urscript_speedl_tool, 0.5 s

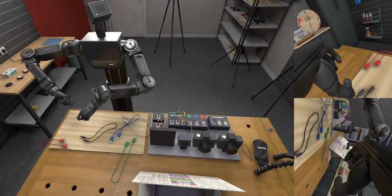R -531 713 694, 15 56 -81, 99 -9 13, 24, tips 14 14 90, 13 65 92, 6 36 62, -9 34 55, -18 33 50. L -397 721 625, -42 91 3, 55 23 80, 24, tips 13 -14 91, 13 -65 92, 5 -37 62, -8 -34 55, -18 -33 50. Base. Camera 925, -2 68 74, 100 4 0

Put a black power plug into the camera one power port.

speedl(in_tool([0.000, 0.001, 0.000, 0.00, 0.00, 0.00]), a=5) # right
rq_move(179) # right
set_thumb([0.000, 0.000, 0.000]) # right
set_index([0.000, 0.000, 0.000]) # right
set_middle([0.000, 0.000, 0.000]) # right
set_ring([0.000, 0.000, 0.000]) # right
set_little([0.000, 0.000, 0.000]) # right
speedl(in_tool([-0.021, 0.009, 0.135, -0.07, 0.00, -0.32]), a=5) # left
rq_move(180) # left
set_thumb([0.000, 0.000, 0.000]) # left
set_index([0.000, 0.000, 0.000]) # left
set_middle([0.000, 0.000, 0.000]) # left
set_ring([0.000, 0.000, 0.000]) # left
set_little([0.000, 0.000, 0.000]) # left
set_base([0.000, 0.000, 0.000])
